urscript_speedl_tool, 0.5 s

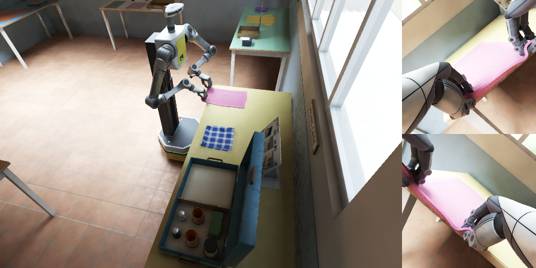R -39 1297 1744, 25 97 -3, 96 -26 -8, 0, tips 18 49 132, 27 63 136, 6 61 134, -11 56 132. L 5 1297 1917, 23 97 -11, -88 25 40, 0, tips 18 -47 131, 25 -64 134, 7 -61 135, -11 -60 132. Base. Camera 1326, -3 71 70, 100 5 0

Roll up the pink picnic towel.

speedl(in_tool([-0.011, 0.064, -0.029, 0.54, 0.01, 0.03]), a=5) # right
rq_move(255) # right
set_thumb([0.001, 0.002, 0.001]) # right
set_index([-0.001, -0.006, -0.003]) # right
set_middle([0.000, 0.000, 0.000]) # right
set_ring([0.000, 0.000, 0.000]) # right
speedl(in_tool([-0.008, -0.063, -0.029, -0.54, -0.01, -0.02]), a=5) # left
rq_move(255) # left
set_thumb([0.004, -0.025, -0.016]) # left
set_index([-0.001, 0.019, -0.007]) # left
set_middle([0.000, 0.011, -0.005]) # left
set_ring([0.000, 0.003, 0.000]) # left
set_base([0.000, 0.000, 0.000])
